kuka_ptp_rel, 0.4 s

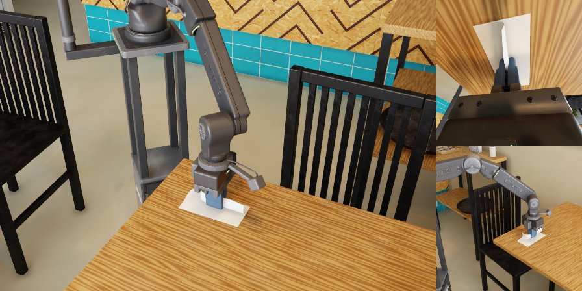R joints -5 72 56 0 52 -41, 584 0 760, 0 0 -100, 71 -70 0, 2. Camera 1362 -265 1469, -78 27 -57, 33 94 0

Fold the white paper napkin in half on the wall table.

PTP_REL {A1 -0.01, A2 -0.05, A3 0.05, A4 -0.07, A5 -0.09, A6 0.05}
GRIP(41.7)
